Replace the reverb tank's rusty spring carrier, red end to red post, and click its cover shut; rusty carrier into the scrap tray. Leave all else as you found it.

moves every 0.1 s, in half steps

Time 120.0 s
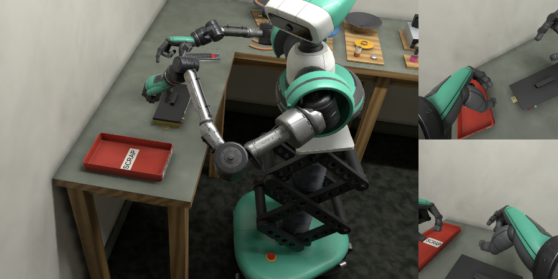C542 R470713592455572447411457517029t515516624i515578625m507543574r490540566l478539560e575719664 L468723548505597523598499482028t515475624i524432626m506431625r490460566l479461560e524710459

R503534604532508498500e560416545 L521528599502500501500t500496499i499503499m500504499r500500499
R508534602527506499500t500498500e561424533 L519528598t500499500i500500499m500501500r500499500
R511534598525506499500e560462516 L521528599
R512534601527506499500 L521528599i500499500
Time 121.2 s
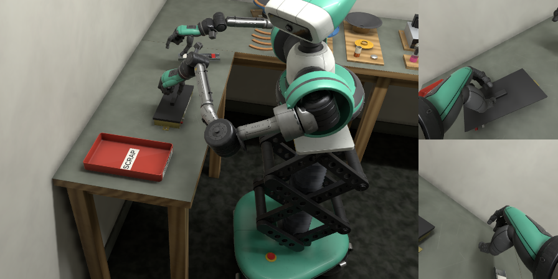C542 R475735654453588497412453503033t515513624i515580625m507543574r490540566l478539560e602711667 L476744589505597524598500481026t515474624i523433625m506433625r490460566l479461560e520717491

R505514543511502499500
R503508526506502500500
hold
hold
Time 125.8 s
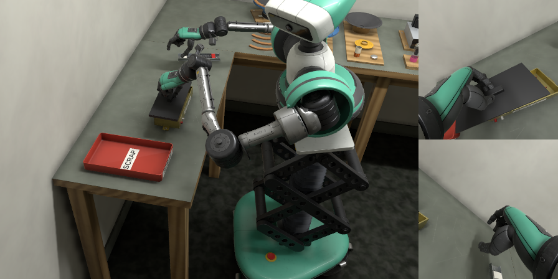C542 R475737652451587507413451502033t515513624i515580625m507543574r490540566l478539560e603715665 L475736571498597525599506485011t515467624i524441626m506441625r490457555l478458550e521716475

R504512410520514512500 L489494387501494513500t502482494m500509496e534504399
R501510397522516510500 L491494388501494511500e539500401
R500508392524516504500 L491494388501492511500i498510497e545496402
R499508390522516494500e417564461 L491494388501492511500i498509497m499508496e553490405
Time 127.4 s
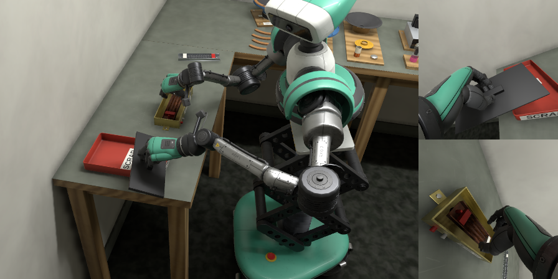C542 R477750589509587549402500518033t515513624i515580625m507543574r490540566l478539560e549746615 L466732482463590524593537504011t516467624i524442625m506441625r490457555l478458550e575691417

L492494400501494511500
L492496415502494509500
L494496432500494506500
L496498455501496504500
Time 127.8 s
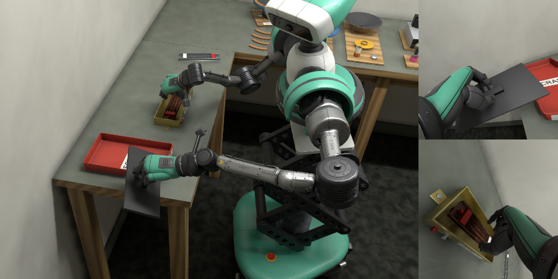C542 R476751589509587549402500518033t515513624i515580625m507543574r490540566l478539560e549746615 L464731461455586523589544509011t516467624i524442625m506441625r490457555l478458550e582682416

L497498472
L499498487499500502500
hold
hold
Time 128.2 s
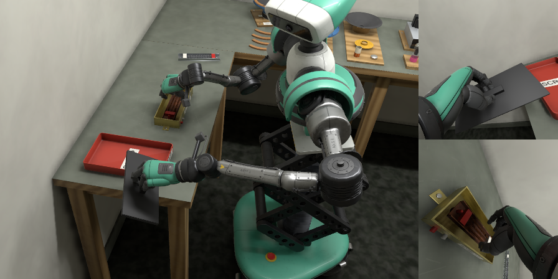C542 R476751589509587549402500518033t515513624i515580625m507543574r490540566l478539560e549746615 L463730457454586523589545509011t516467624i524442625m506441625r490457555l478458550e583681416

hold
R502504501
R502510501502502501500
R501516502
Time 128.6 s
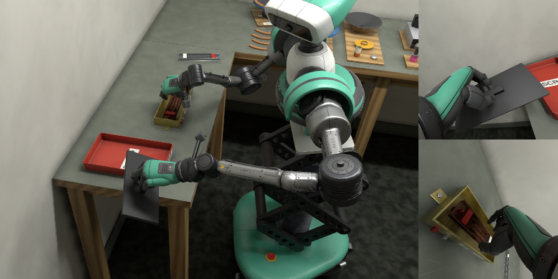C542 R477752589509586550402499519033t515513624i515580625m507543574r490540566l478539560e550746615 L463730457454586522589545509011t516467624i524442625m506441625r490457555l478458550e583681416

R501518502
R501520502
R502518501t500503500i500497500
R500516500t500506500i500495500
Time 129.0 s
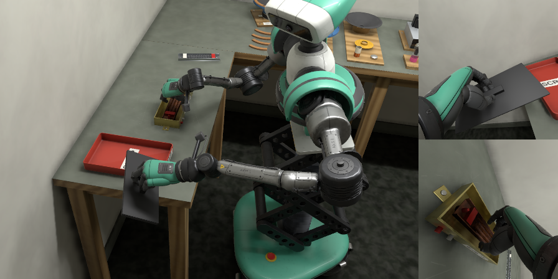C542 R477756590509586550402499519031t515515624i515578625m507543574r490540566l478539560e552747616 L463730457454586522589545509011t516467624i524442625m506441625r490457555l478458550e583681416

R501512498
Rt500505500i500495500
Rt501500500i500499500
Rt501507499i501492499m499500499r500500499l500500499
Rt502514497i502485497m500500497r500500497l501500497 Lt503482494m499507497
Rt501518496i502481496
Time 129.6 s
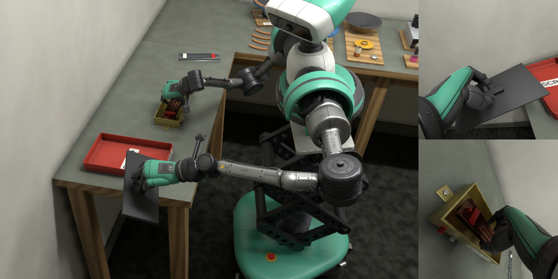C542 R477757589509586550402499519025t515518624i515575625m506543573r490540565l478539559e552748616 L463730457454586522589545509011t516467624i524442625m506441625r490457555l478458550e583681416

Rm500500497r500500497
Rt501519496i502481496m500500497r500500497l501500498
Rm500500497l501500498
Rm500500497r500500497l500500498
R499492502m500500497r500500497l500500498
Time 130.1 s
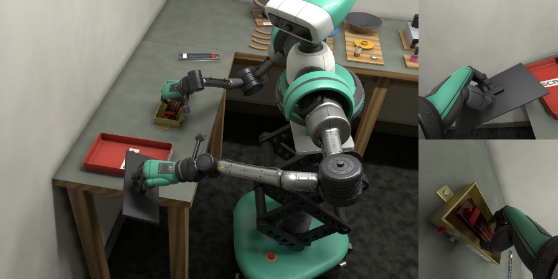C542 R477757589509586550402499519025t515519624i515574625m506543568r490540561l479540555e552748616 L463730457454586522589545509011t516467624i524442626m506441625r490457555l478458550e583681416

R500482500
R500470500m500500497r500501497l500501498
R500460500
R499446498e481492485
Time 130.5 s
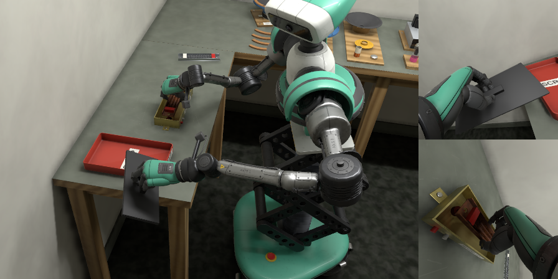C542 R477751590509586550402499519025t515519624i515574625m506543564r490541558l478541553e550747615 L463730457454586522589545509011t516467624i524442626m506441625r490457555l478458550e583681416

R497442489500496500500m500501498r500501499l500501498e489502458
R487452463500482500500e489502447
R477472434500466500500
R466486410500456500500m500501500r499501499
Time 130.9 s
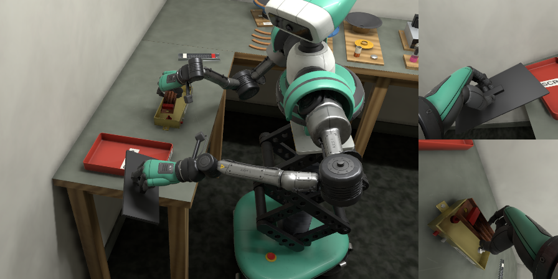C542 R473743580501586550400499503025t515519624i515574625m506544563r490541557l478541551e547746607 L463730457454586522589545509011t516467624i524442626m506441625r490457555l478458550e583681416

R463496399500450500500
R460500394499448502500
R460500394499446502500e478484475
R460500394499446502500e462470494
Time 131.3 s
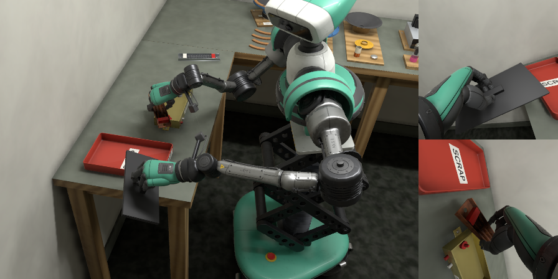C542 R465743561485586549404499472025t515519624i515574625m506545563r490542556l478541551e543743600 L463730457454586522589545509011t516467624i524442626m506441625r490457555l478458550e583681416

R460500394498446501500e449454511
R460502396498446499500e447446513
R461500398498446499500e456452494
R461500398498448499500e470464473
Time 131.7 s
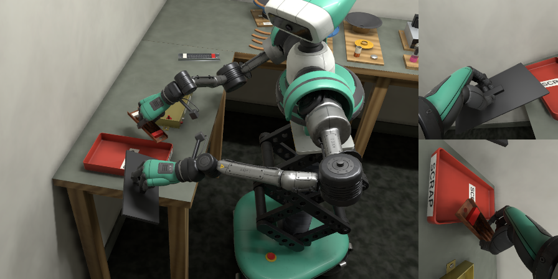C542 R455743537467586540424500435026t515519624i515574625m506545563r490542556l478541551e533733600 L463730457454586522589545509011t516467624i524442626m506441625r490457555l478458550e583681416

R462500396496448499500e476468460
R461502398496448501500e472458465
R464506410498452501500e466446480
R473516439498466501500e471452492
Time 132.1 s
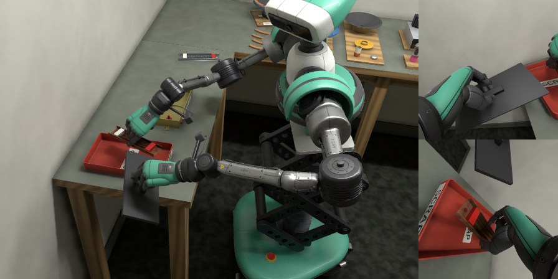C542 R447744517456586526450501413025t515519624i515574625m506545563r490542556l478541551e526724593 L463730457454586522589545509011t516467624i524442626m506441625r490457555l478458550e583681416

R485528465498480499500e483472502
R493530486e492488506
R499524496e498496508
R500510500e500498508
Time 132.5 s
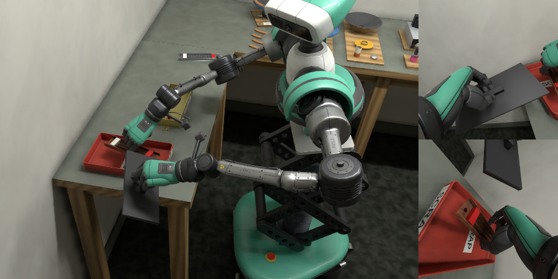C542 R446749513455586523455500411026t515519624i515574625m506545563r490542556l478541551e524720593 L463730457454586522589545509011t516467624i524442626m506441625r490457555l478458550e583681416

hold
hold
Lt502482494i498510496
hold
hold
